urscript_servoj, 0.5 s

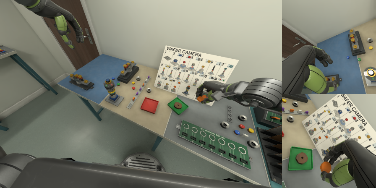R joints 79 81 -75 135 -120 63 -133, 415 -267 169, 10 0 -99, 97 22 10, 23, tips 15 25 124, 24 63 125, 6 63 125, -10 42 56, -22 42 51. L joints 144 60 -116 99 -83 78 -144, 482 319 383, 0 0 -100, -100 1 0, 44, tips 16 -17 124, 23 -76 125, 6 -76 125, -10 -40 66, -21 -39 60. Torso joints 434. Base. Head 6 50. Camera 98 8 548, 63 6 -77, 10 -99 0
servoj([1.3711, 1.4190, -1.3156, 2.3609, -2.0928, 1.0941, -2.3137]) # right
rq_move(195) # right
set_thumb([0.015, 0.025, 0.124]) # right
set_index([0.024, 0.063, 0.125]) # right
set_middle([0.006, 0.063, 0.125]) # right
set_ring([-0.010, 0.042, 0.056]) # right
set_little([-0.022, 0.042, 0.051]) # right
servoj([2.5185, 1.0558, -2.0182, 1.7266, -1.4500, 1.3671, -2.5214]) # left
rq_move(138) # left
set_thumb([0.016, -0.017, 0.124]) # left
set_index([0.023, -0.076, 0.125]) # left
set_middle([0.006, -0.076, 0.125]) # left
set_ring([-0.010, -0.040, 0.066]) # left
set_little([-0.021, -0.039, 0.060]) # left
set_torso([0.434])
set_base([0.000, 0.000, 0.0000])
set_head([0.1008, 0.8802])

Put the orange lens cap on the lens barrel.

servoj([1.5468, 1.0084, -1.3332, 2.3810, -2.0229, 1.3219, -2.1573]) # right
rq_move(235) # right
set_thumb([0.017, 0.041, 0.120]) # right
set_index([0.023, 0.055, 0.123]) # right
set_middle([0.006, 0.055, 0.122]) # right
set_ring([-0.011, 0.042, 0.056]) # right
set_little([-0.021, 0.041, 0.051]) # right
servoj([2.5223, 1.0517, -2.0152, 1.7181, -1.4443, 1.3735, -2.5259]) # left
set_thumb([0.015, -0.017, 0.124]) # left
set_middle([0.006, -0.077, 0.125]) # left
set_ring([-0.010, -0.040, 0.065]) # left
set_torso([0.430])
set_base([0.000, 0.000, -0.0001])
